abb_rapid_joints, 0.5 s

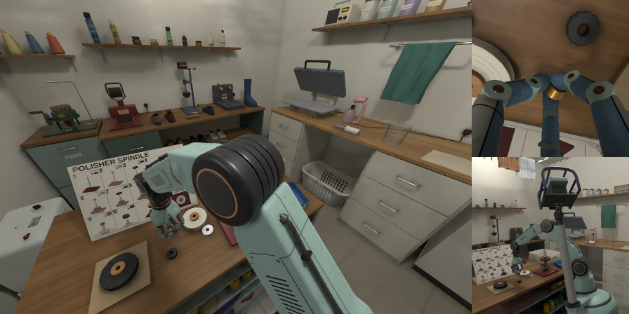R joints -21 25 89 -5 56 -51, 482 186 55, -1 0 -100, 27 96 -1, 4, tips 0 -9 146, 8 4 147, -10 6 147. Torso joints 162. Base. Camera 57 163 613, 72 -44 -54, -52 -85 0
MoveAbsJ [-20.8,25.1,88.9,-4.6,56.3,-51.2], vmax, fine, tool0;
g_MoveTo 4.2;
Set_thumb [0.0,-9.0,146.0];
Set_index [8.2,4.4,146.9];
Set_middle [-10.2,6.1,146.6];
Set_torso [162.4];
Set_base [0.0,0.0,0.0];

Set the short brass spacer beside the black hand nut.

MoveAbsJ [-21.1,31.9,82.9,-5.3,55.0,-63.9], vmax, fine, tool0;
g_MoveTo 0.0;
Set_thumb [0.0,-2.1,143.0];
Set_index [-2.8,-0.6,140.9];
Set_middle [0.8,0.1,140.6];
Set_base [-0.1,0.0,0.0];
